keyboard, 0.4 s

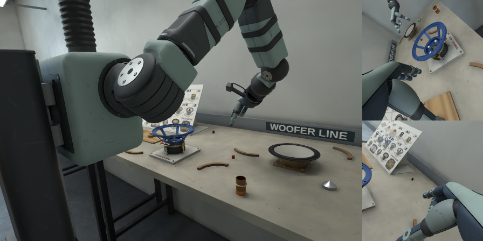R 181 190 759, -44 87 24, 29 -12 95, 59, tips 13 -11 103, 13 85 105, 5 37 62, -8 34 56. L -222 178 991, 1 100 1, -92 0 39, 81, tips 13 18 100, 17 -93 103, 3 -97 101, -11 -97 98. Base. Camera 351, -2 23 97, 100 7 0

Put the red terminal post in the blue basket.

R> a2 r1 w1 x1 L> a2 w1 B 7 -12 0.0
